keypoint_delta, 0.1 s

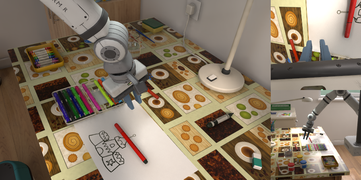R 10 455 486, 24 95 18, -76 30 -57, 18. Camera 1263, 2 64 76, 100 -3 0

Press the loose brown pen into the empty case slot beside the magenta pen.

R503504561507495508509498507
